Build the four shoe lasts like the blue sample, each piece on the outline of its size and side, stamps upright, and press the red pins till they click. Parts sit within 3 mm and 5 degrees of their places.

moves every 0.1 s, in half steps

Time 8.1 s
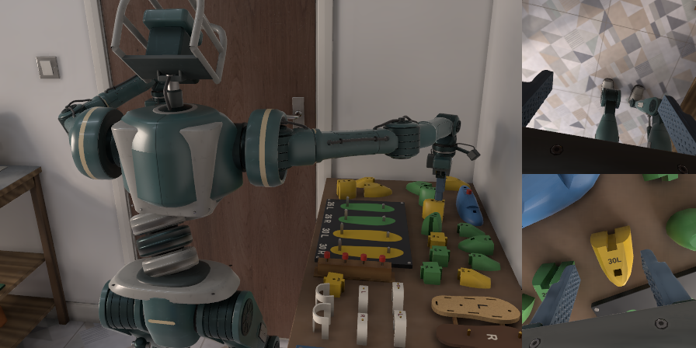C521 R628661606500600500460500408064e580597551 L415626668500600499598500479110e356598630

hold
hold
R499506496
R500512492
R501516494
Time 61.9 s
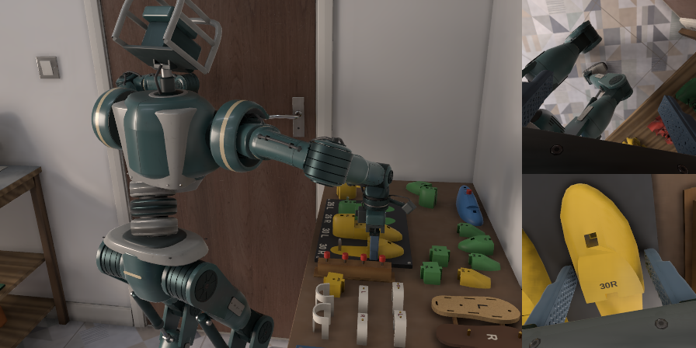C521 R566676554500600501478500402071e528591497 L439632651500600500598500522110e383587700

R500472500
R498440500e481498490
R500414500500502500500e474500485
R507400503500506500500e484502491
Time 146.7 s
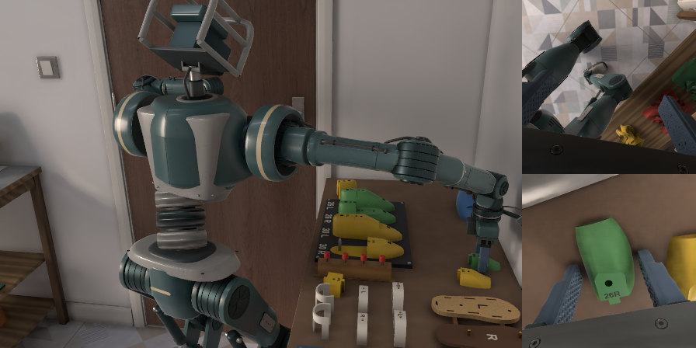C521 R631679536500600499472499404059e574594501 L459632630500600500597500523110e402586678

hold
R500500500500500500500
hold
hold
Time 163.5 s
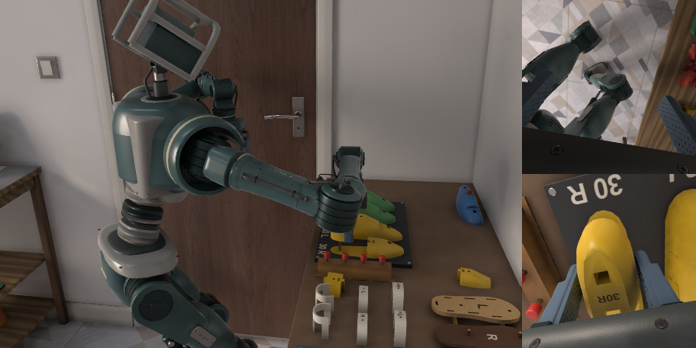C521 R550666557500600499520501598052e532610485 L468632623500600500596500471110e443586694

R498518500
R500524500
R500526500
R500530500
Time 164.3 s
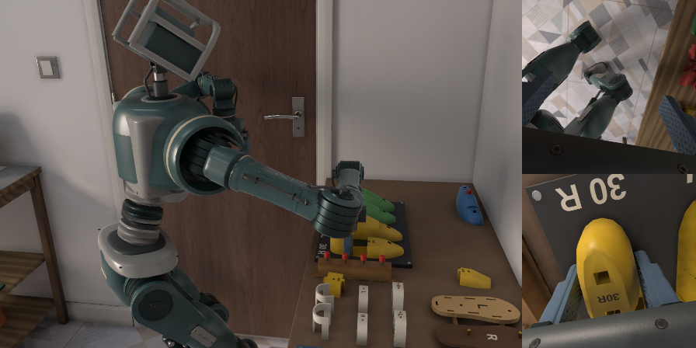C521 R550676557500600499520501598052e531614486 L468632623500600500596500471110e443586694

hold
R500502500500500500510
hold
hold
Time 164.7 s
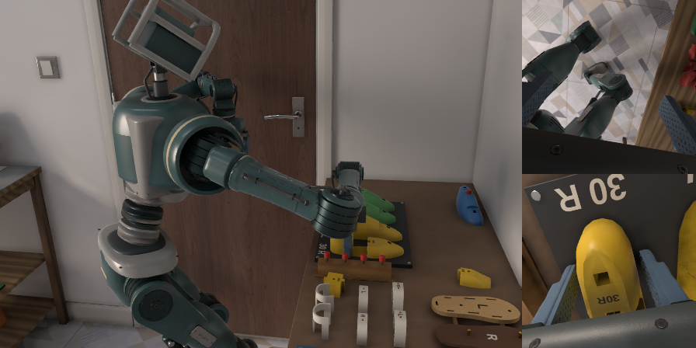C521 R550676557500600499520501598062e531614486 L468632623500600500596500471110e443586694

hold
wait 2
R500488500
R500470500
R500440500
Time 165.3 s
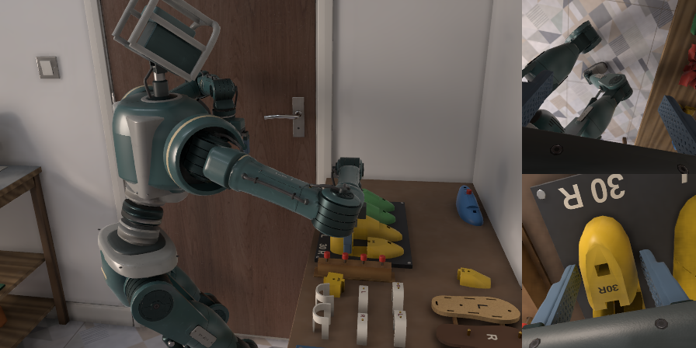C521 R550672557500600499520501598062e531613486 L468632623500600500596500471110e443586694

R500416498
R497412495500498500500
R489426486500492500467
R474458463500476500500
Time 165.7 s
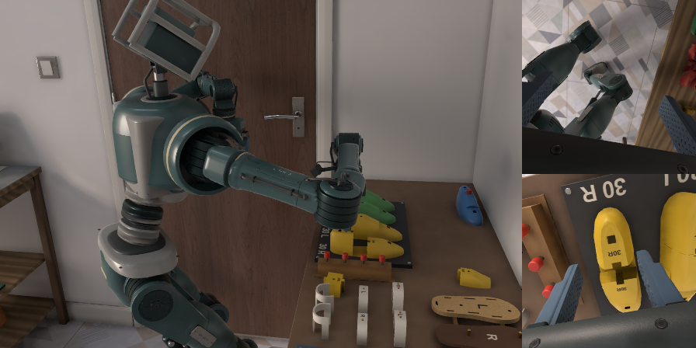C521 R548655555501600500516500599052e531607484 L468632623500600500596500471110e443586694

R458484437500460500500
R444502418500446502500
R438508413500442502500
R448520429500452502500
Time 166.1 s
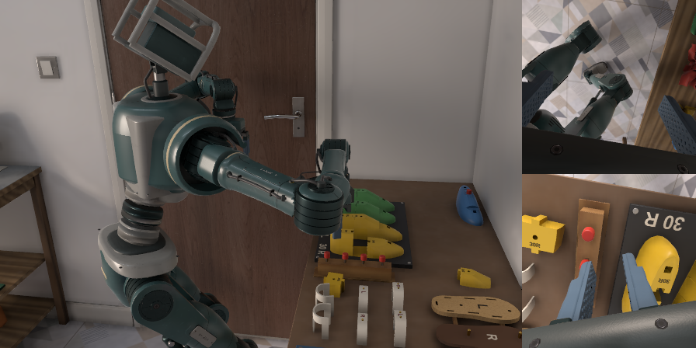C521 R537656539500600500479500598029e520602468 L468632623500600500596500471110e443586694

R466530454500470502500
R483530477500484502500
R494520491500494500500
hold
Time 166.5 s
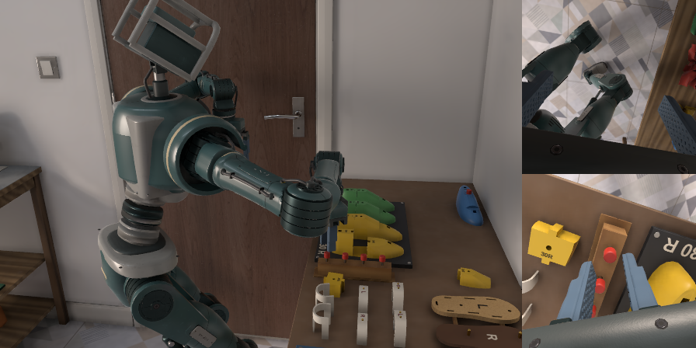C521 R533661534500600500468500595029e514600463 L468632623500600500596500471110e443586694

hold
hold
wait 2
R498512502
R497522503498502498500
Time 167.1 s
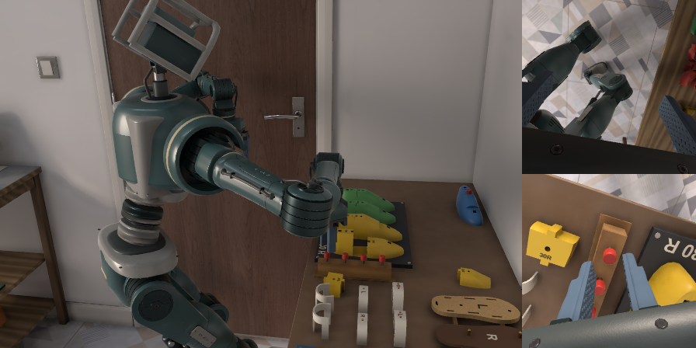C521 R533662534500600500469500595029e514600463 L468632623500600500596500471110e443586694

R496526501
R500524500
R500518500
R500512500
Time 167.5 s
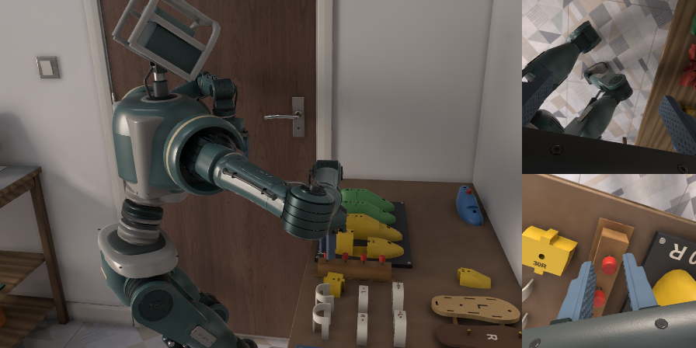C521 R533667535500600499469501595029e515602464 L468632623500600500596500471110e443586694

hold
hold
R500500500500500500471
hold
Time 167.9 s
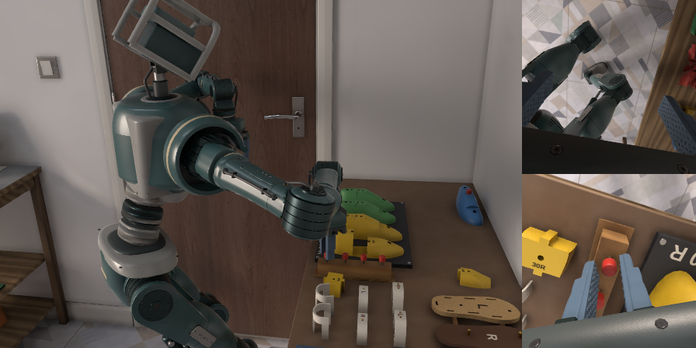C521 R533667535500600499469501595019e515602464 L468632623500600500596500471110e443586694

hold
hold
hold
hold
R500486500
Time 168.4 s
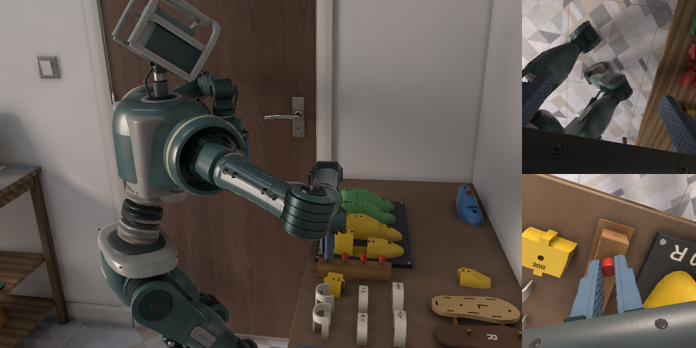C521 R533667535500600499469501595013e515602464 L468632623500600500596500471110e443586694

R500468500
R500436500
R500408500
R503396503
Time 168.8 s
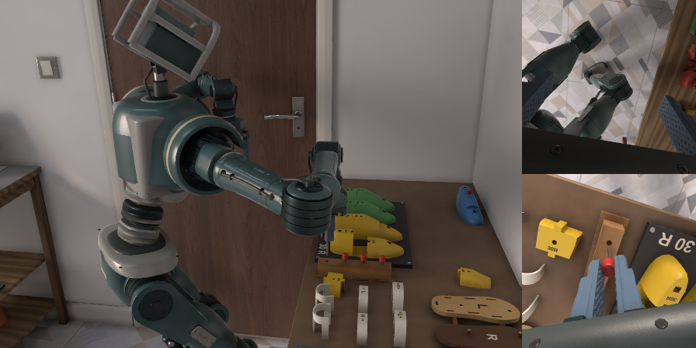C521 R533652535501600499469501595013e515599463 L468632623500600500596500471110e443586694

R504408511
R518438537e543498540
R533470567
R549490594
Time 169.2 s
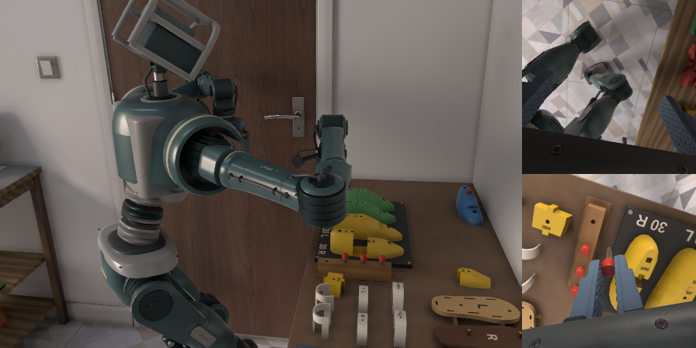C521 R538641544500600499470501595013e523599470 L468632623500600500596500471110e444586694

R555500611
R558500618502500500500
R559500620
R561500620
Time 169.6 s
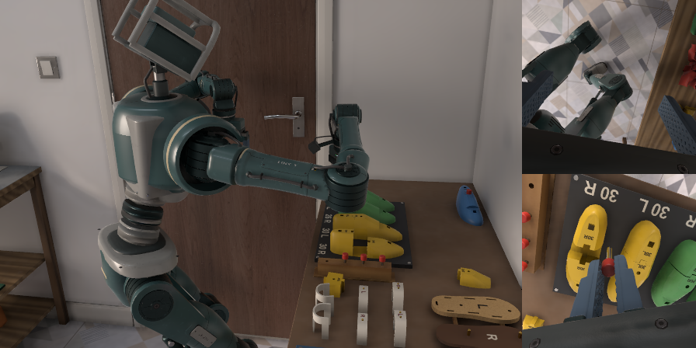C521 R550641568500600499470501595013e537603495 L468632623500600500596500471110e444586694

R561502620
R561502620
R560502616
R553504603
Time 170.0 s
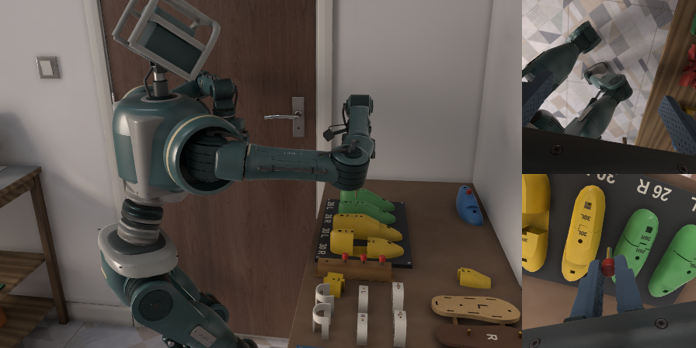C521 R563641593499600499470501595013e542602521 L468632623500600500596500471110e444586694

R542510581
R527524551
R515536523502500500500
R507536505
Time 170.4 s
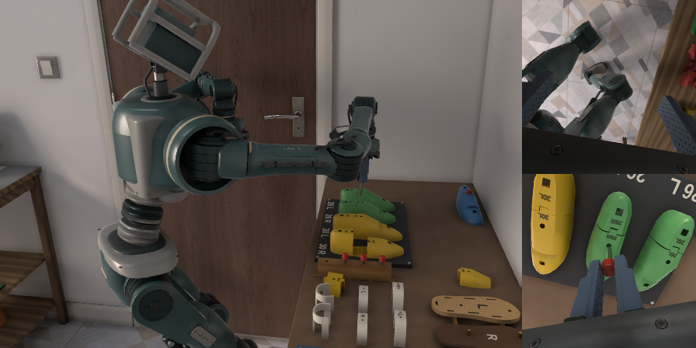C521 R568646602500600500470500595013e542603534 L468632623500600500596500471110e444586694

R502522500
R500510500
R500504500
hold
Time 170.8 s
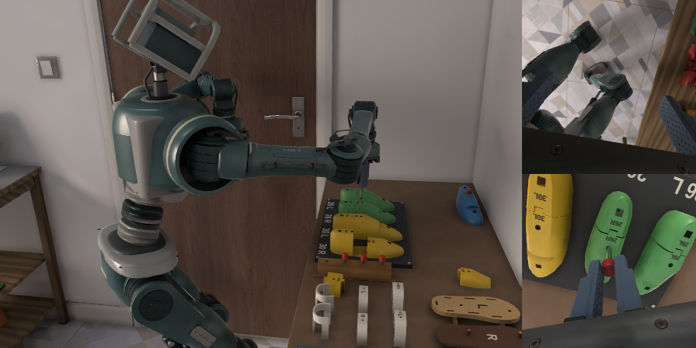C521 R568648602500600500469500595013e542604533 L468632623500600500596500471110e443586694

hold
hold
R504502501498500498500
R506506501497500497500
R504506501
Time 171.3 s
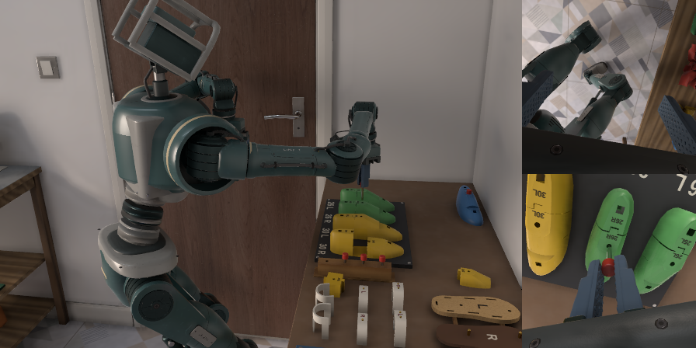C521 R569649602501600499469502595013e541604534 L468632623500600500596500471110e443586694

R502508500
R502512500498500500500
R500518500
R500520500
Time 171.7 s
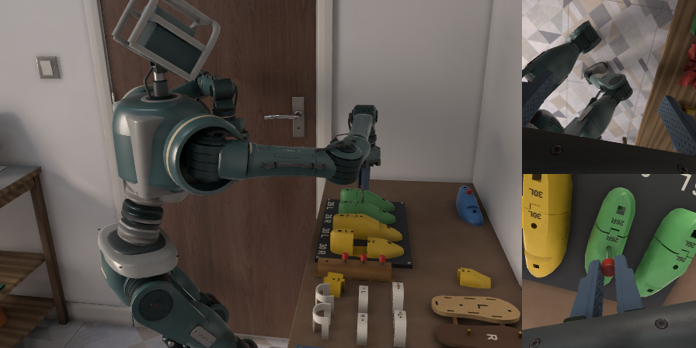C521 R569652602501600498469502595013e541605535 L468632623500600500596500471110e443586694

R500522500
R502522500
R500522500
R500520500
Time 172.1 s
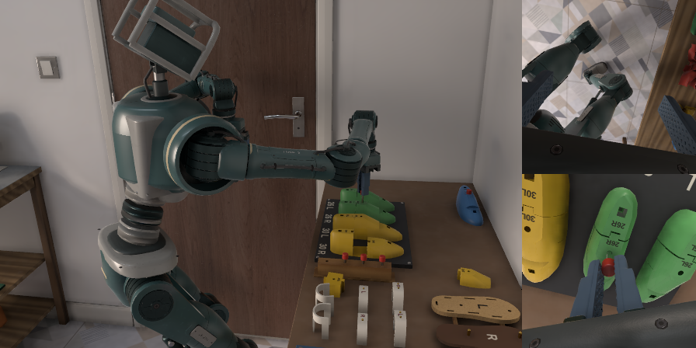C521 R569655602501600498469502595013e541607534 L468632623500600500596500471110e443586694

R500526500
R500532500
R500532500
R498538498
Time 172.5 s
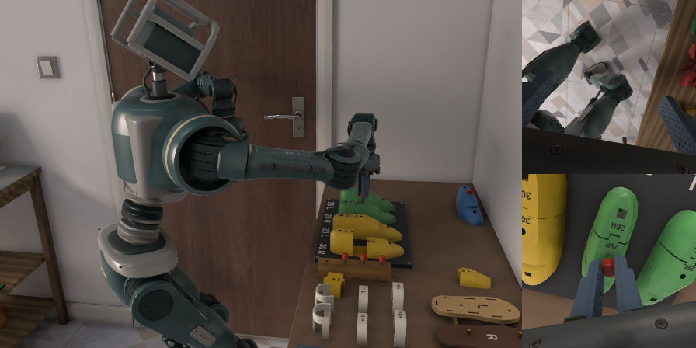C521 R569657602502600498470502595013e541608535 L468632623500600500596500471110e443586694

R500546498
R500548498
R500540498
R500532500
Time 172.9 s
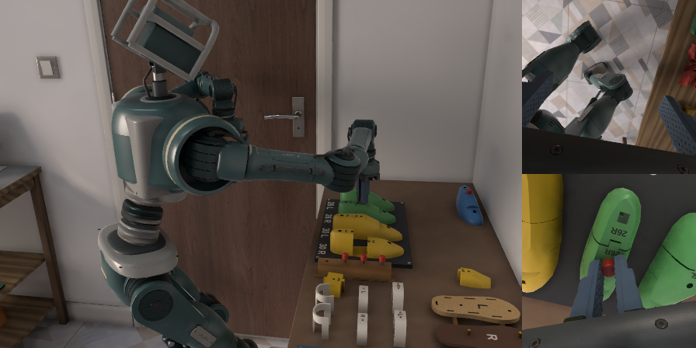C521 R569662602502600498469502595013e540610534 L468632623500600500596500471110e443586694

R500524500
R500514500
R500504500
R500502500
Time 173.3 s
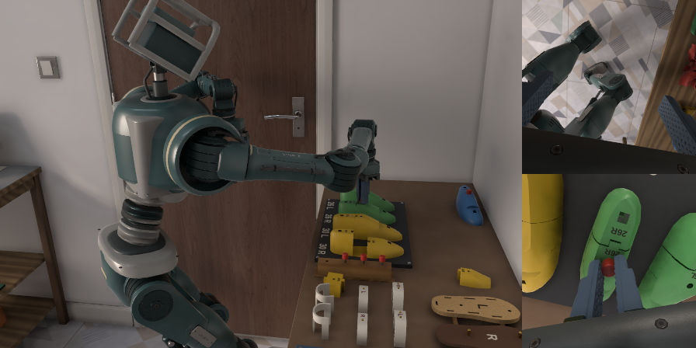C521 R569662602501600498469502595013e540610534 L468632623500600500596500471110e443586694

hold
hold
R500502500500500500514
hold
hold
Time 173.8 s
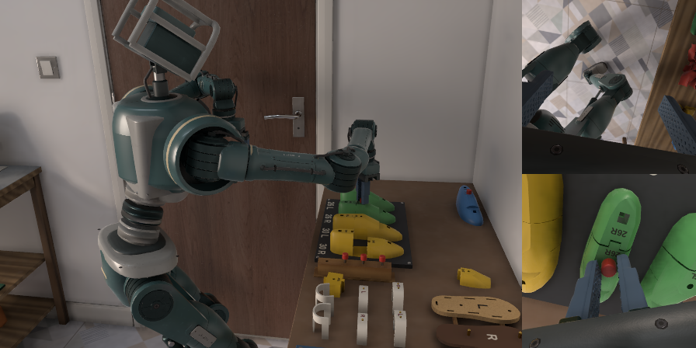C521 R569662602501600498469502595023e540610534 L468632623500600500596500471110e443586694

hold
hold
hold
R500486500
R500470498500498500500
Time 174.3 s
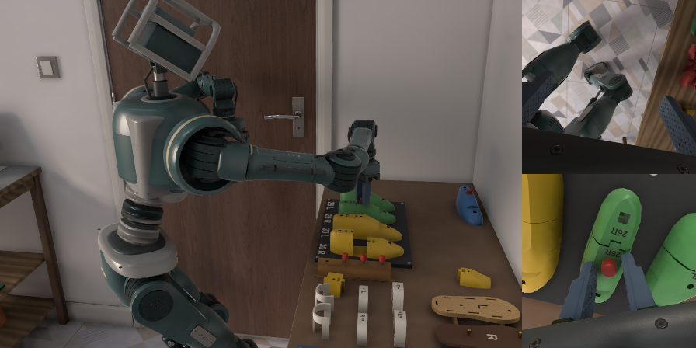C521 R569661602501600498469502595027e540609534 L468632623500600500596500471110e443586694

R498456492500494500500
R493454479500488500503
R483470450502468500500
R474488418502448500500
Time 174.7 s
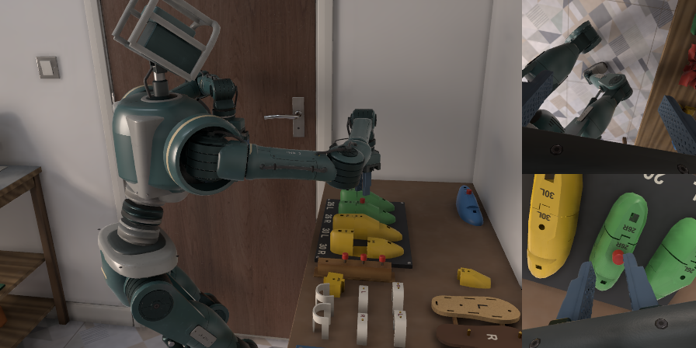C521 R567653597502600499459502591030e542606528 L468632623500600500596500471110e443586694

R467500393500432502500
R464500379500422502500
R461502373500418502500
R460502370500416502500
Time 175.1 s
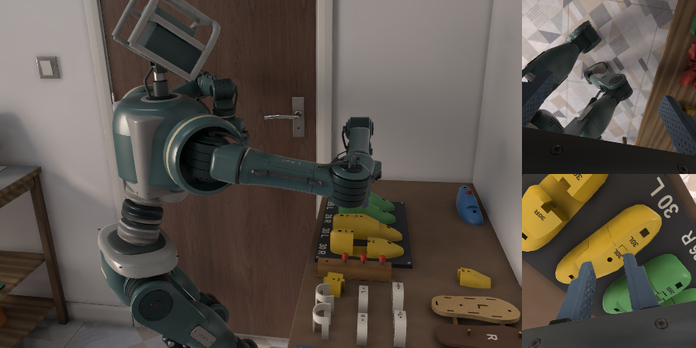C521 R560653573502600500418502558030e539606502 L468632623500600500596500471110e443586694

R460502370498416502500
R460504372498418502500
R461506373498420502500
R462514381500424500500
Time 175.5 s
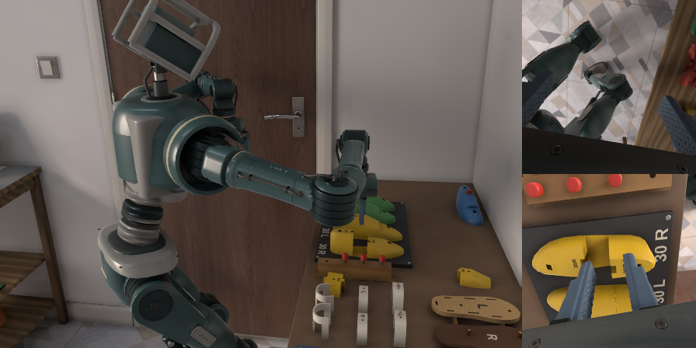C521 R551653547501600500400501503030e527603476 L468632623500600500596500471110e443586694

R469528404500438500500
R477540433498458502500
R489536468498478502500
R497526488
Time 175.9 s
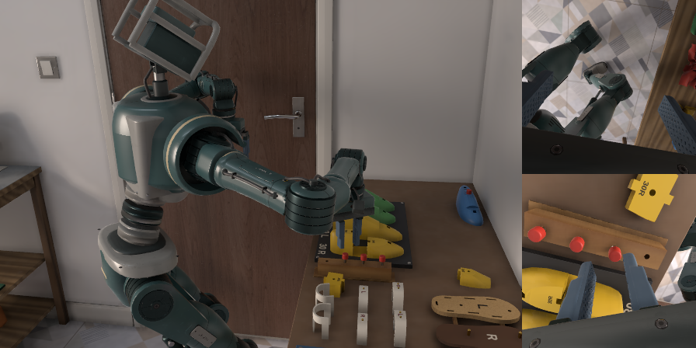C521 R546660532500600500405500470030e516599464 L468632623500600500596500471110e443586694

hold
R500504500
R500500500500500500500
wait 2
R494506501500498498500
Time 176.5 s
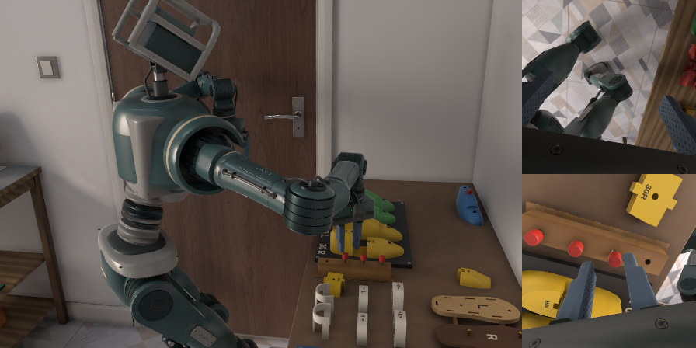C521 R546661532500600500405500469030e516600464 L468632623500600500596500471110e443586694

R488512501497496497500
R488516501497496497500
R494518499
R498520500500500498500
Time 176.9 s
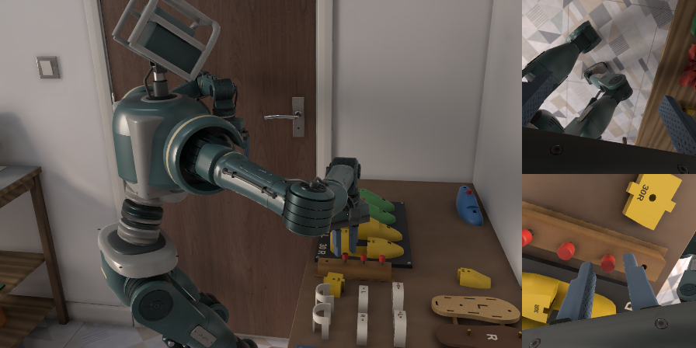C521 R544665532502600499406502467030e515600464 L468632623500600500596500471110e443586694

R500520500
R500516500
R502512500
R500508500
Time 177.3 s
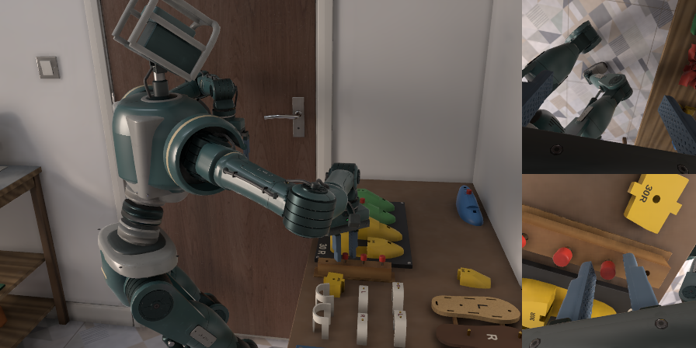C521 R544668532503600499406502467030e516601464 L468632623500600500596500471110e443586694

hold
hold
R500498500500500500470
hold
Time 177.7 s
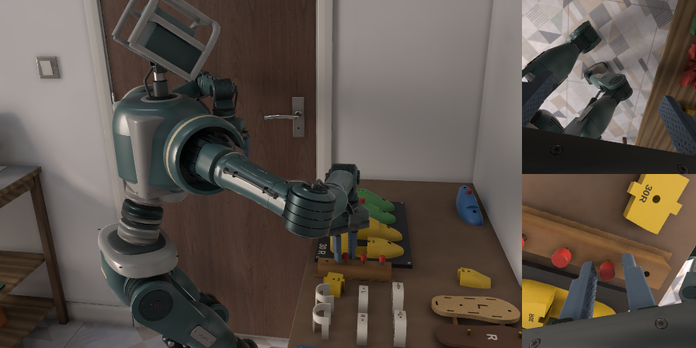C521 R544668532503600499406502467023e516601464 L468632623500600500596500471110e443586694

hold
hold
hold
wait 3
R500486500
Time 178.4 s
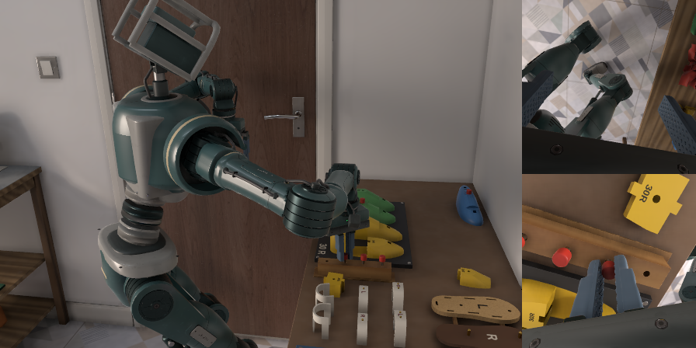C521 R544668532503600499406502467013e516601464 L468632623500600500596500471110e443586694

R500466500
R500432500
R500404500
R503396503
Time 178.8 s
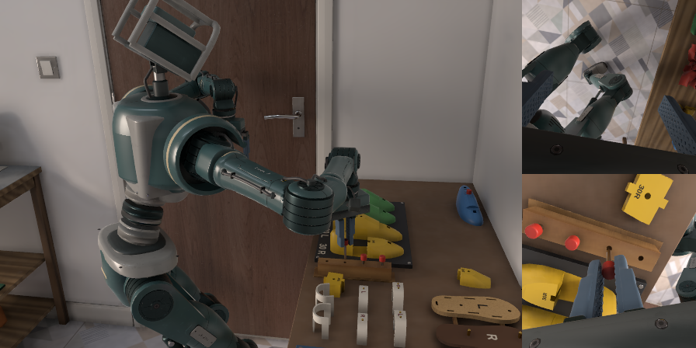C521 R544655532503600499406503467013e515598463 L468632623500600500596500471110e443586694

R505408513
R517440543500500502500e543496538
R530474573
R542494601
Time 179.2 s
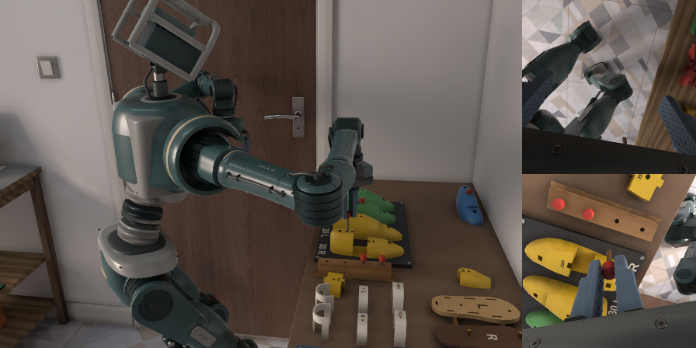C521 R547642540502600499405502467013e523598471 L468632623500600500596500471110e444586694

R548500621500500502500
R552500630500500502500
R552502626
R547504613502500500500
